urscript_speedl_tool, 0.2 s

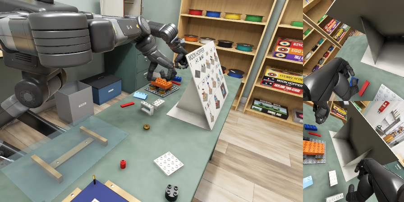R 59 277 658, 1 100 -1, 99 0 17, 24, tips 17 19 106, 16 74 108, 6 43 74, -10 40 66, -22 39 59. L 198 319 971, 0 100 0, -90 0 -43, 1, tips 17 -34 107, 19 -56 108, 6 -43 74, -10 -40 66, -21 -39 60. Base. Camera 1173, 4 49 87, 100 -8 0

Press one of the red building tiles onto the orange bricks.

speedl(in_tool([0.000, 0.000, 0.000, 0.00, 0.00, 0.00]), a=5) # right
rq_move(190) # right
set_thumb([0.000, 0.000, 0.000]) # right
set_index([0.000, 0.000, 0.000]) # right
set_middle([0.000, 0.000, 0.000]) # right
set_ring([0.000, 0.000, 0.000]) # right
set_little([0.000, 0.000, 0.000]) # right
speedl(in_tool([-0.022, 0.019, -0.001, 0.00, -0.01, 1.19]), a=5) # left
rq_move(255) # left
set_thumb([0.002, -0.012, 0.000]) # left
set_index([0.003, 0.007, -0.001]) # left
set_middle([0.000, 0.000, 0.000]) # left
set_ring([0.000, 0.000, 0.000]) # left
set_little([0.000, 0.000, 0.000]) # left
set_base([0.000, 0.000, 0.00])
